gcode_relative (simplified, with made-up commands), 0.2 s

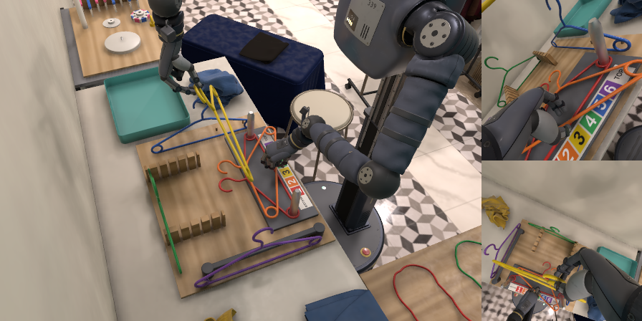R 577 -18 464, -59 24 -77, 77 -10 -62, 4, tips 14 36 124, 24 54 125, 7 56 124, -10 43 56, -22 42 51. L 329 8 72, -3 2 -100, -92 40 3, 24, tips 15 -28 124, 24 -66 125, 6 -66 125, -10 -40 66, -21 -40 59. Base. Camera 752 750 1111, -23 -59 -77, -93 37 0

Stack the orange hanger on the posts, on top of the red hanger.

T1 G91 G1 X0.0 Y0.0 Z0.0 A0.0 B0.0 C0.0 S0.0
T2 G91 G1 X0.4 Y2.2 Z-14.0 A-0.1 B-0.4 C0.0 S23.3
